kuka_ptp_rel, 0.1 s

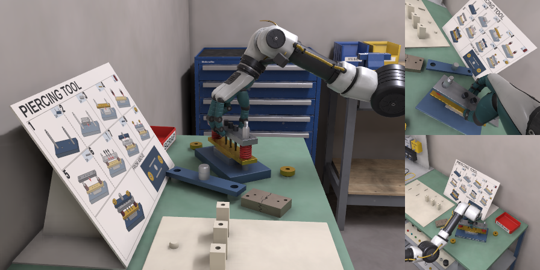R joints 56 48 59 46 -84 -21, 553 -611 962, -2 1 -100, 100 -3 -2, 39, tips 14 18 125, 23 72 126, 6 73 126, -10 42 56, -22 42 51. Torso joints 284. Base. Camera 1011 234 1263, -39 -87 -31, -91 42 -2

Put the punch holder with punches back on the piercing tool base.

PTP_REL {A1 1.02, A2 -0.10, A3 -0.33, A4 -0.45, A5 -0.68, A6 -0.18}
GRIP(56.6)
SET_index({index_x 0.0, index_y 0.9, index_z -0.4})
SET_middle({middle_x 0.0, middle_y 1.1, middle_z -0.2})
SET_ring({ring_x 0.0, ring_y -2.0, ring_z 1.0})
SET_little({little_x 1.0, little_y -2.0, little_z 2.0})
